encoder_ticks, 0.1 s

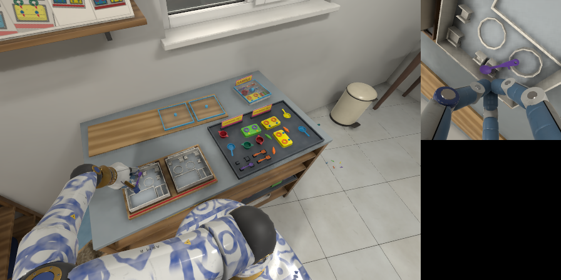R joints -90 67 -65 108 49 37 -84, 477 231 71, 38 -31 -87, 3 94 -33, 0, tips 0 -8 147, 7 4 147, -8 4 147. Torso joints 515. Base. Camera 7 118 781, 55 -27 -79, -44 -90 0
1021,2816,1308,3278,2609,2470,1091,0,0,-8,147,7,4,147,-8,4,147,515,0,0,2048

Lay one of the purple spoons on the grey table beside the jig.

1018,2780,1341,3312,2568,2403,926,13,0,-15,146,13,7,146,-13,7,147,515,0,0,2048
